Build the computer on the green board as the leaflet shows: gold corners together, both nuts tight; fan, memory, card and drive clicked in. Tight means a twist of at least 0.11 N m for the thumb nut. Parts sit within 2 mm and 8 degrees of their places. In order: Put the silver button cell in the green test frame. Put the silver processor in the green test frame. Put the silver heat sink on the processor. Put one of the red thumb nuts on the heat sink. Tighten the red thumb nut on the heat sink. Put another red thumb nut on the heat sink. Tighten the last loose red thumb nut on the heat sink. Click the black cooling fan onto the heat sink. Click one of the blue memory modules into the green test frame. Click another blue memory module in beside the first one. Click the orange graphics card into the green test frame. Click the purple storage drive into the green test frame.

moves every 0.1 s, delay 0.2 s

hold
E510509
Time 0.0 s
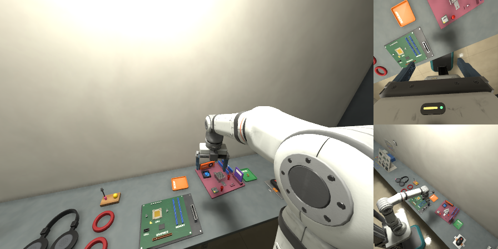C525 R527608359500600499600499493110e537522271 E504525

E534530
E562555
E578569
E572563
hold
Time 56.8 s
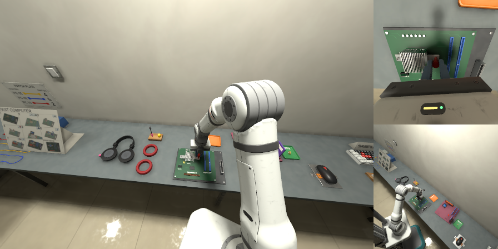C542 R518669361499600499600501494017e532536307 E524543

R501500500500560500500
R501500500499560500500
R501500499499559500500
R502500499499559500500
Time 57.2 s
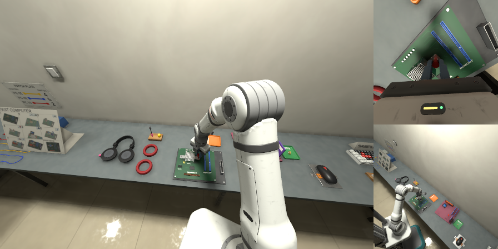C542 R518669361499600500558500418017e532536306 E524543

R502500499499560500500
R502500499499561500500
R501500499500548500500
R500500499500527500500
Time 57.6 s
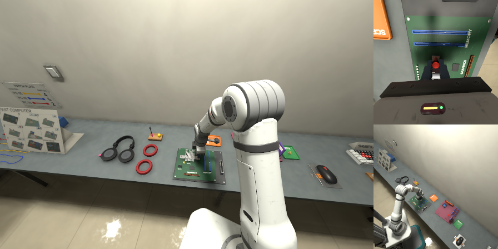C542 R518669361499600499491499400017e532536306 E524543

hold
hold
hold
R500500499500501500510
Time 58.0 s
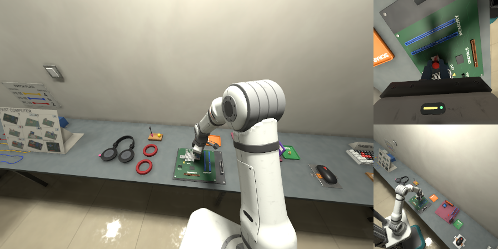C542 R518669361499600500459500409017e532536306 E524543

R500500499500501500508
hold
hold
hold
hold
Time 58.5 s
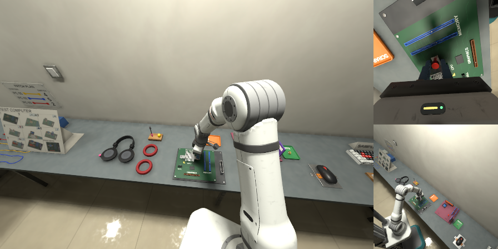C542 R518669361499600500459499409025e532536306 E524543

R501493501500499500500
R503486501500497500500
R511479502500490500500
R521478502500482499500
R532483505500472499500
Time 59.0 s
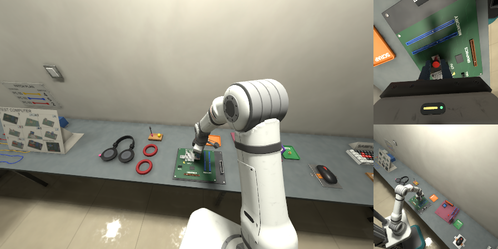C542 R519665361499600500461500408025e534534304 E524543

R540491505500465499504
R545497507500460500500
R547500507500459500500
R547501507500458499500
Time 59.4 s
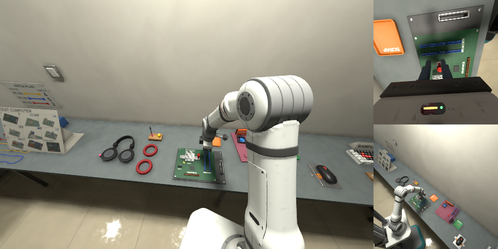C542 R530659363500600500494500400025e539531301 E524543

R547501507500458499500
R546501507501458499500
R547501507501458499500
R546501506500458499500
